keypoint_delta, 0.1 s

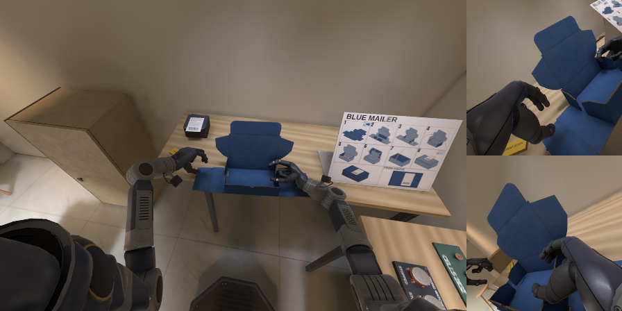R 164 595 431, -98 18 7, 5 -11 99, 48, tips 15 16 124, 24 78 125, 6 78 125, -10 40 67, -22 39 59. L -131 561 439, 37 89 26, -46 42 -78, 32, tips 15 -23 125, 24 -71 125, 7 -71 125, -10 -41 66, -21 -40 59. Base. Camera 666, 0 75 66, 100 0 0

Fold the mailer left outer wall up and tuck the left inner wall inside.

R499510500499498495499500504t493499499i500500500m497499501r500500500l500501499 L491518473513491524513484508t500500500i500501500m500501500l500500500
